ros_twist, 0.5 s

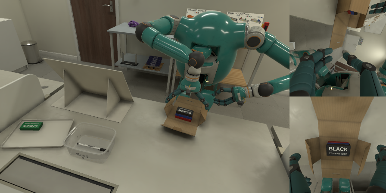R 498 -7 844, 1 0 -100, 8 -100 0, 126, tips 0 -97 130, 12 96 133, -12 97 133. L 300 128 810, 7 -90 -44, 16 -42 89, 26, tips 0 22 146, 12 -21 146, -12 -21 146. Base. Camera 1212 53 1345, -77 -30 -56, -39 92 4

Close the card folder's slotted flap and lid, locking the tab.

right_twist: {linear: {x: -0.006, y: 0.001, z: -0.055}, angular: {x: 0.00, y: 0.00, z: 0.00}}
right_gripper: {position: 0.126}
right_thumb: {thumb_x: 0.000, thumb_y: 0.004, thumb_z: 0.003}
right_index: {index_x: 0.000, index_y: 0.000, index_z: -0.001}
right_middle: {middle_x: 0.000, middle_y: -0.001, middle_z: 0.000}
left_twist: {linear: {x: -0.020, y: -0.004, z: -0.038}, angular: {x: -0.13, y: 0.65, z: 0.24}}
left_gripper: {position: 0.026}
left_thumb: {thumb_x: 0.000, thumb_y: 0.000, thumb_z: 0.000}
left_index: {index_x: 0.000, index_y: 0.000, index_z: 0.000}
left_middle: {middle_x: 0.000, middle_y: 0.000, middle_z: 0.000}
cmd_vel: {linear: {x: 0.000, y: 0.000}, angular: {z: 0.000}}
